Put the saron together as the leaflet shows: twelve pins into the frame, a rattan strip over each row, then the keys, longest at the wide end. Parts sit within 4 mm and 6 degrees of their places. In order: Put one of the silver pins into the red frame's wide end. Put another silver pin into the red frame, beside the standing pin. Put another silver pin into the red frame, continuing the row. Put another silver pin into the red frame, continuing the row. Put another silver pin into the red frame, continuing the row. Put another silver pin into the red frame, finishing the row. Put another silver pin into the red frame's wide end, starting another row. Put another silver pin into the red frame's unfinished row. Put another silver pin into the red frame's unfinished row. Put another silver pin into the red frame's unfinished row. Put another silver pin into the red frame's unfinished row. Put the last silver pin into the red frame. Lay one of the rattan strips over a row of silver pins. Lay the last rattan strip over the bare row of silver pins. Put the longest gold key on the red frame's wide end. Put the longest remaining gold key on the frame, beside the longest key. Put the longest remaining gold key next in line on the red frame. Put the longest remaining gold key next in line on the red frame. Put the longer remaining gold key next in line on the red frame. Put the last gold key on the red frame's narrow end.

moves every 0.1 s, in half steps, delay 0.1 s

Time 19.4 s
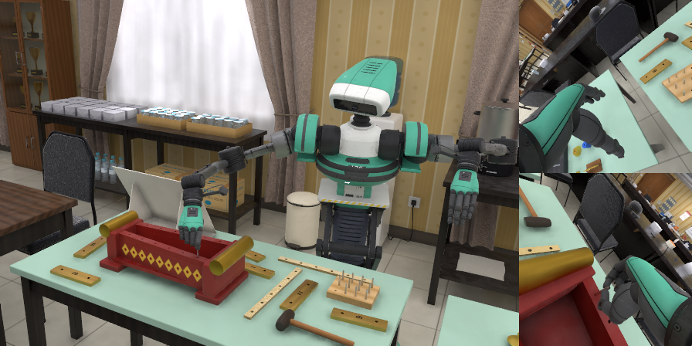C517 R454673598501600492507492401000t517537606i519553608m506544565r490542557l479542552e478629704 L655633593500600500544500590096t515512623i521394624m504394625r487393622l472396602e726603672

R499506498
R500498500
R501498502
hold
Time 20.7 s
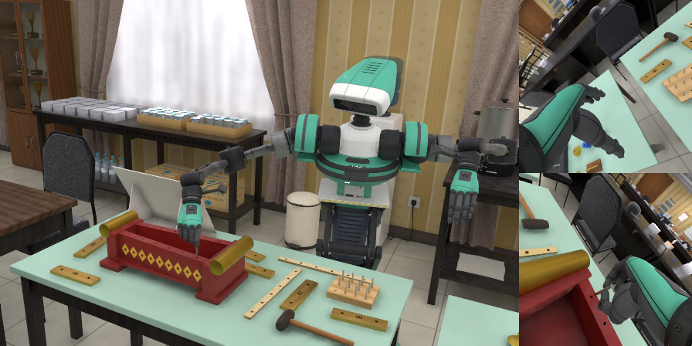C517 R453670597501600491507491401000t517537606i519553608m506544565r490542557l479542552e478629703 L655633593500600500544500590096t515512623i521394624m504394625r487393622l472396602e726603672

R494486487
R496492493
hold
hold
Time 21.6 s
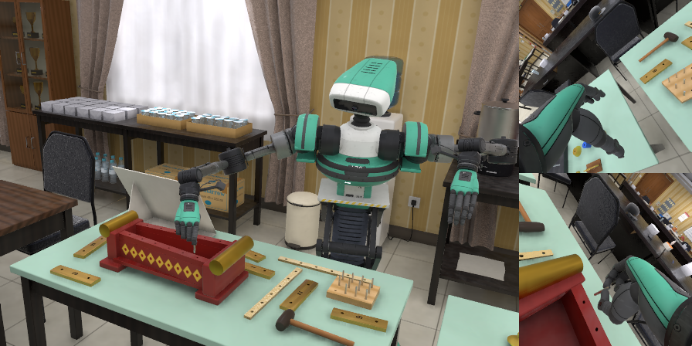C517 R452667594501600492507491401000t517537606i519553608m506544565r490542557l479542552e479629699 L655633593500600500544500590096t515512623i521394624m504394625r487393622l472396602e726603672

R504506510498500501500
R505506508
R505506508
R505508508501500502500
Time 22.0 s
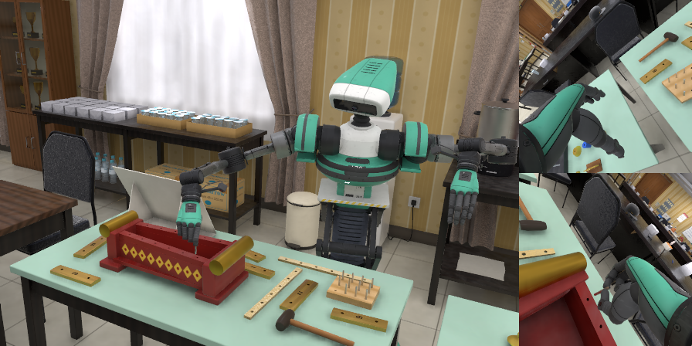C517 R453669596500600491507491401000t517537606i519553608m506544565r490542557l479542552e478629702 L655633593500600500544500590096t515512623i521394624m504394625r487393622l472396602e726603672

R504506507499500503500
R504508507
R504508507
R503508505
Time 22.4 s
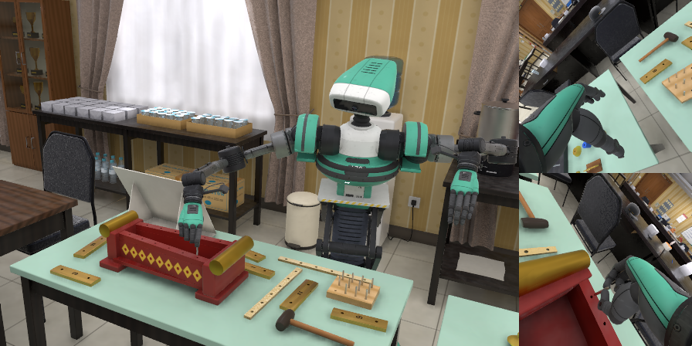C517 R454671598499600491507491401000t517536606i519553608m506544565r490542557l479542552e478628704 L655633593500600500544500590096t515512623i521394624m504394625r487393622l472396602e726603672

R503506505499500503500
R500506504
R500508504
R500508500
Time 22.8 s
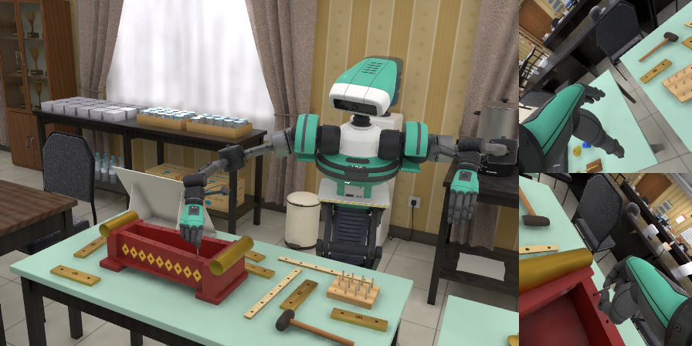C517 R454672599498600490507491401000t517536606i519553608m506544565r490542557l479542552e477628706 L655633593500600500544500590096t515512623i521394624m504394625r487393622l472396602e726603672

R499506498
R498504497
R498504497
R500500500
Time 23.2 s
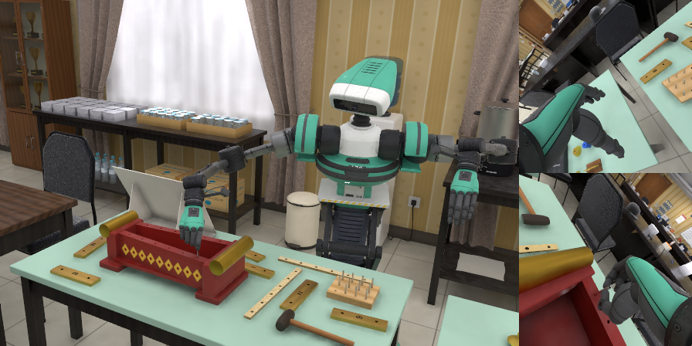C517 R454673598498599490507490401000t517537606i519553608m506544565r490542557l479542552e478629706 L655633593500600500544500590096t515512623i521394624m504394625r487393622l472396602e726603672

R501498502
hold
hold
hold
hold
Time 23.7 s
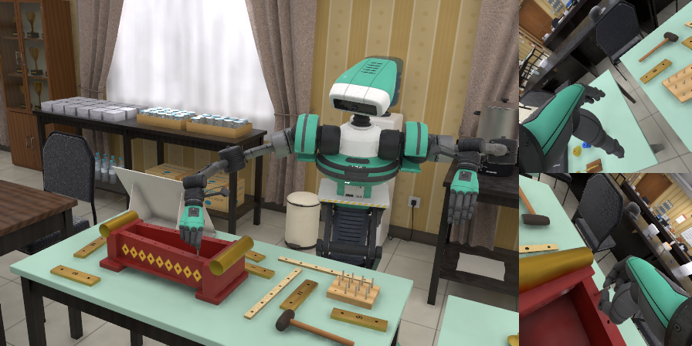C517 R454673598498600490507491401000t517537606i519553608m506544565r490542557l479542552e478629706 L655633593500600500544500590096t515512623i521394624m504394625r487393622l472396602e726603672

R499486498
R497474495
R495468492
R494472490
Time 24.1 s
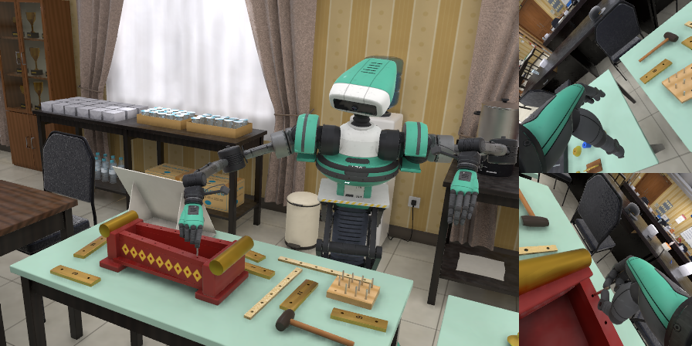C517 R454671598498600490507490401000t517536606i519553608m506544565r490542557l479542552e478628705 L655633593500600500544500590096t515512623i521394624m504394625r487393622l472396602e726603672

R496482493
hold
hold
hold
R501502502
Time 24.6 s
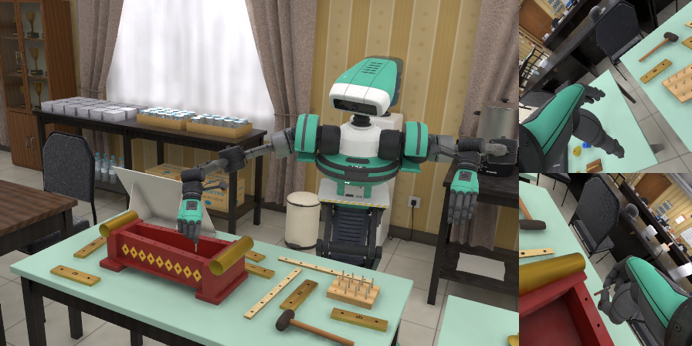C517 R453667596498600490507491401000t517536606i519553608m506544565r490542557l479542552e478628703 L655633593500600500544500590096t515512623i521394624m504394625r487393622l472396602e726603672

R502506503
R503508505
R503510505
R503510505
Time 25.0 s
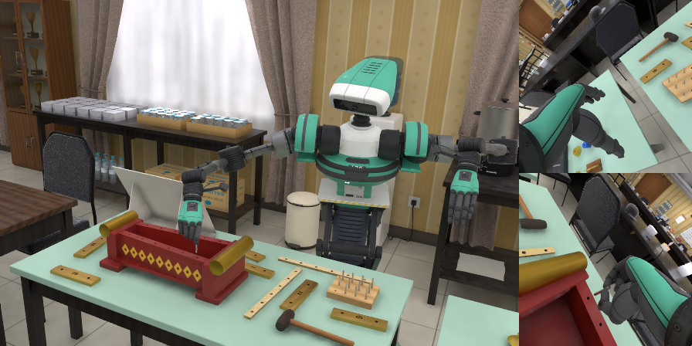C517 R454668597498600490507491401000t517536606i519553608m506544565r490542557l479542552e478628704 L655633593500600500544500590096t515512623i521394624m504394625r487393622l472396602e726603672

R503508505
R503508505
R502508503
R502508503499500498500
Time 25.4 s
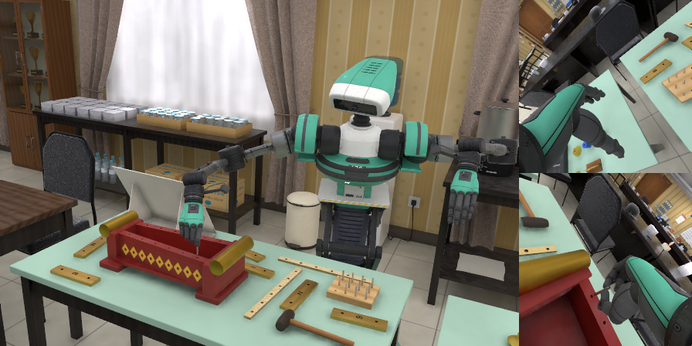C517 R454671598498600490507491401000t517536606i519553608m506544565r490542557l479542552e478628705 L655633593500600500544500590096t515512623i521394624m504394625r487393622l472396602e726603672

R502508503
R501508502t501504498
R500508500
R500508500
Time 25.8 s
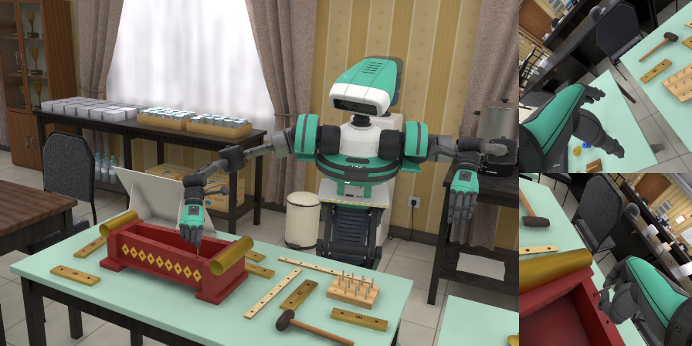C517 R454672598499599490507490401000t518537606i519553608m506544565r490542557l479542552e478629706 L655633593500600500544500590096t515512623i521394624m504394625r487393622l472396602e726603672

R499506498
R498504497
R498504497
R500500500
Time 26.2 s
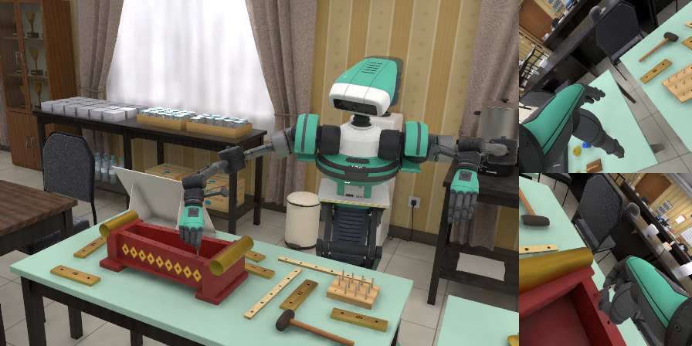C517 R454673598499599490507490401000t518537606i519553608m506544565r490542557l479542552e478629705 L655633593500600500544500590096t515512623i521394624m504394625r487393622l472396602e726603672

hold
hold
hold
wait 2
R499490498
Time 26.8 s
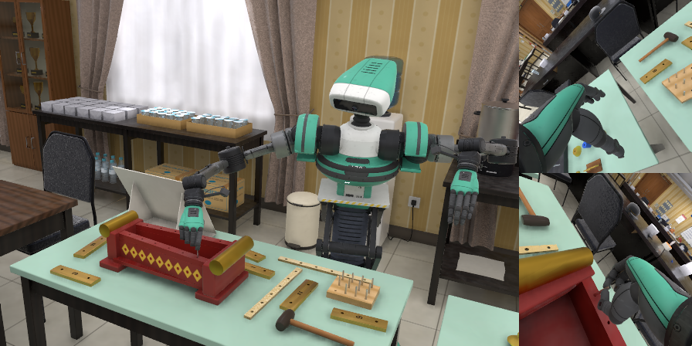C517 R454673598499599490507490401000t518537606i519553608m506544565r490542557l479542552e478629705 L655633593500600500544500590096t515512623i521394624m504394625r487393622l472396602e726603672

R498480497
R494476490
R492476484
R491478482
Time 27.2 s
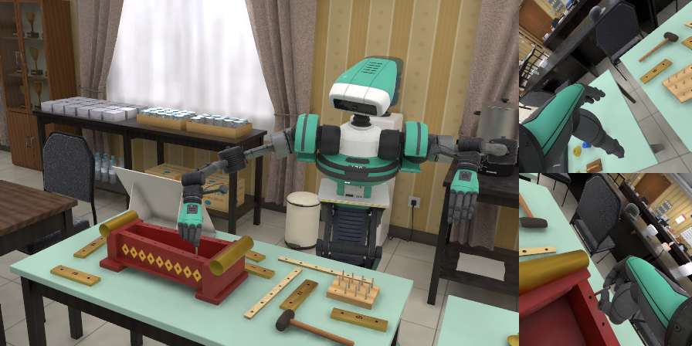C517 R453670596499599490507490401000t518537606i519553608m506544565r490542557l479542552e478629704 L655633593500600500544500590096t515512623i521394624m504394625r487393622l472396602e726603672

R493484485
R496490490
hold
R498498501
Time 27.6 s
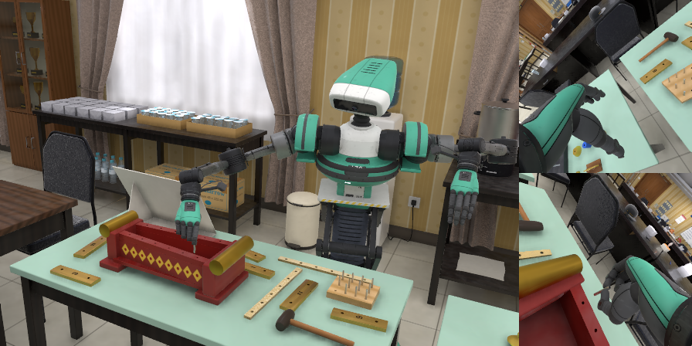C517 R452667594499599490507490401000t518537606i519553608m506544565r490542557l479542552e479629700 L655633593500600500544500590096t515512623i521394624m504394625r487393622l472396602e726603672

hold
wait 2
R501502502
R503504505
R504506510
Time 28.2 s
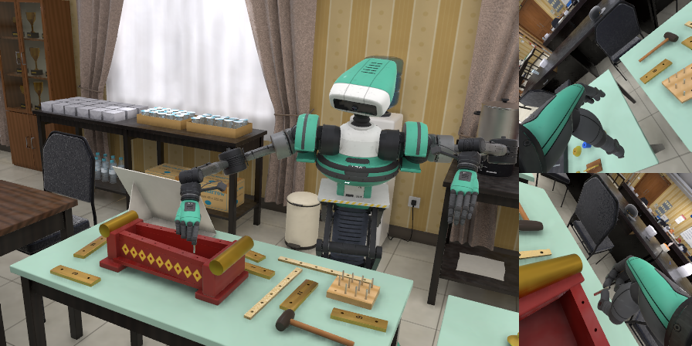C517 R452667594499599490507490401000t518537606i519553608m506544565r490542557l479542552e479629700 L655633593500600500544500590096t515512623i521394624m504394625r487393622l472396602e726603672

R504506510
R505508508
R504508507499500503500
R503506508
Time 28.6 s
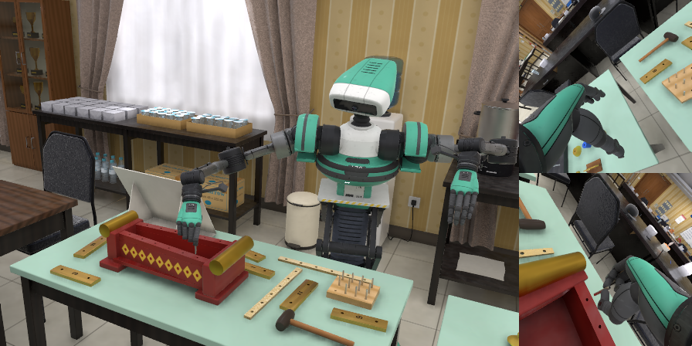C517 R453669596498599490507490401000t518537606i519553608m506544565r490542557l479542552e478629702 L655633593500600500544500590096t515512623i521394624m504394625r487393622l472396602e726603672

R503506508
R504506507
R504508507
R502508506
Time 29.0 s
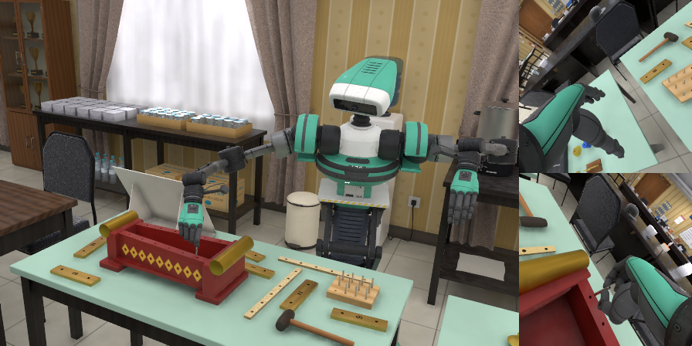C517 R454670597497599490507490401000t518537606i519553608m506544565r490542557l479542552e478629705 L655633593500600500544500590096t515512623i521394624m504394625r487393622l472396602e726603672

R500506504
R502506503
R502506503
R501508502
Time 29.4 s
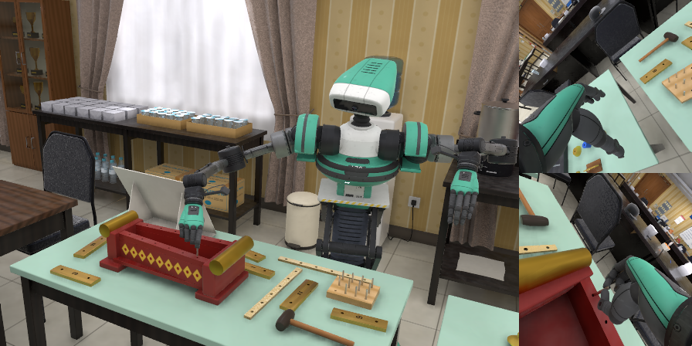C517 R454672598497599490507490401000t518537606i519553608m506544565r490542557l479542552e478629706 L655633593500600500544500590096t515512623i521394624m504394625r487393622l472396602e726603672

R500506500
R499506498
R498506497
R498504497
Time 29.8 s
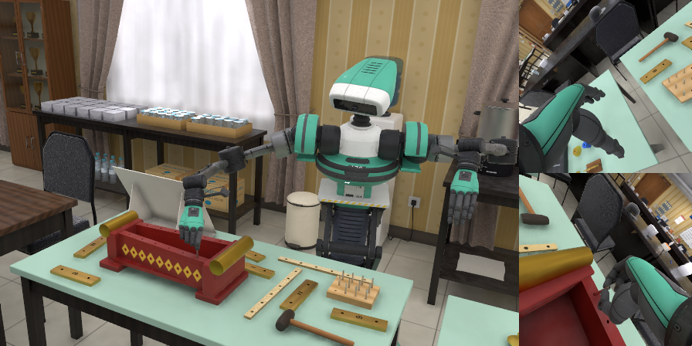C517 R454674598497599490507490401000t518537606i519553608m506544565r490542557l479542552e478629706 L655633593500600500544500590096t515512623i521394624m504394625r487393622l472396602e726603672

R499504498
R499504498
R500506500
R501506502
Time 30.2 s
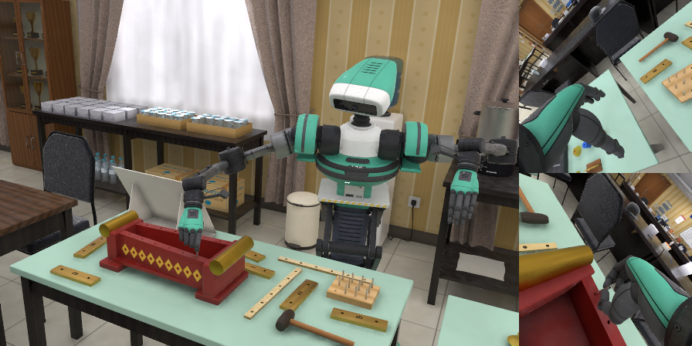C517 R454675598497599490507490401000t518537606i519553608m506544565r490542557l479542552e478630705 L655633593500600500544500590096t515512623i521394624m504394625r487393622l472396602e726603672

R501508502
R500508500
R500510500
R500510500
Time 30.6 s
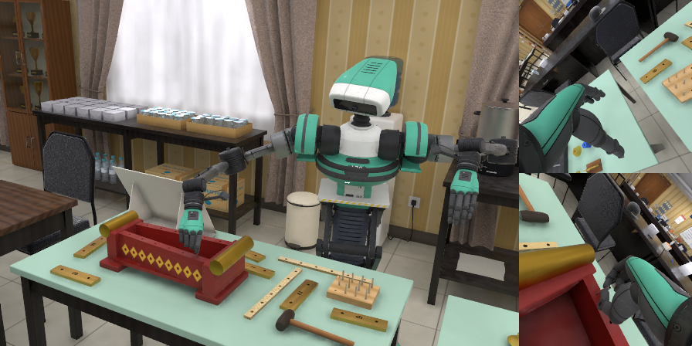C517 R454676598497599490507490401000t518537606i519553608m506544565r490542557l479542552e478630705 L655633593500600500544500590096t515512623i521394624m504394625r487393622l472396602e726603672

R500510500
R500508500
R500506500
hold
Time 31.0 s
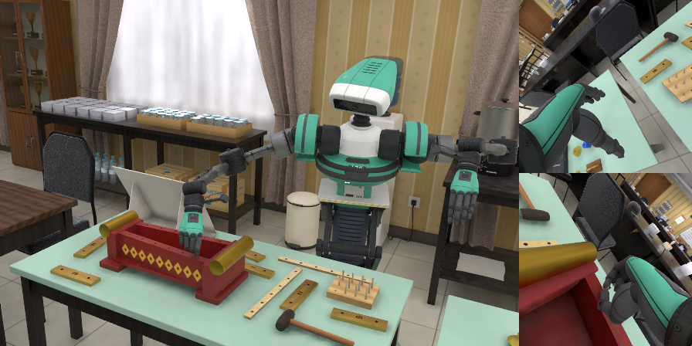C517 R454678598497599490507490401000t518537606i519553608m506544565r490542557l479542552e479631705 L655633593500600500544500590096t515512623i521394624m504394625r487393622l472396602e726603672

R500498500
hold
hold
hold
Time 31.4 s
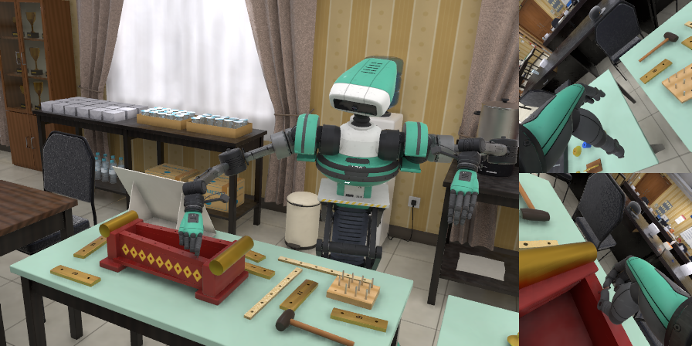C517 R454678598497599490507490401000t518537606i519553608m506544565r490542557l479542552e479631705 L655633593500600500544500590096t515512623i521394624m504394625r487393622l472396602e726603672

hold
R500500500
Rt501502499i500498499
R500500500500498500500t500501500i500499500
Rt500499500i500501500
R498500501500500500500t500498500i500502500
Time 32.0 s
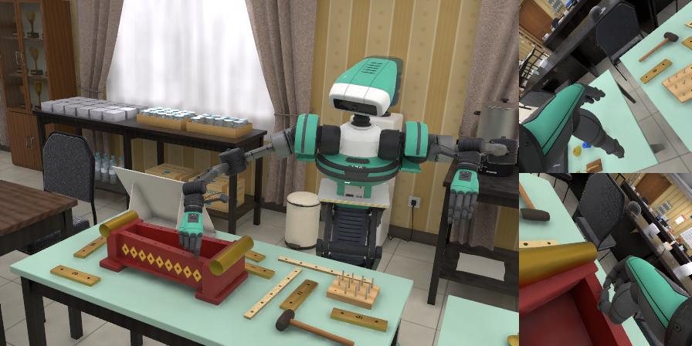C517 R454678598497599490508490401000t518536606i519553608m506544565r490542557l479542552e479631705 L655633593500600500544500590096t515512623i521394624m504394625r487393622l472396602e726603672

R498492501t500497500i500502500
R501474502t500497500i500503500
R513460501t500495500i499507500m500499503r500500502l500499502
R533458503t500497500m500500506l500498503
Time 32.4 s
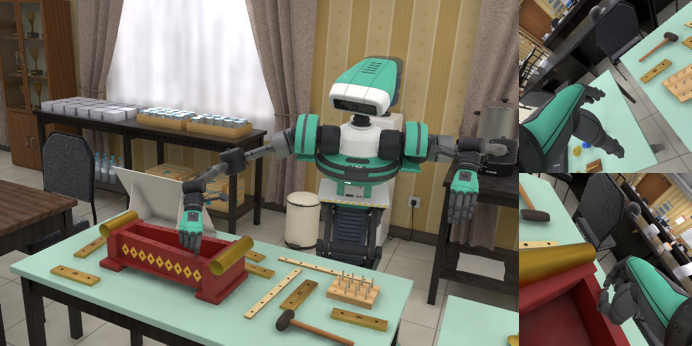C517 R454676598497599490508490401002t518533606i519556608m506544565r490542557l479542552e478631705 L655633593500600500544500590096t515512623i521394624m504394625r487393622l472396602e726603672

R558468506502500499500t500499500m500500506r500498506l500499502
R586484509m500500506r500500504l501498503
R603496510502502499500r500500504l501498503
R608500510m500500503r500500502
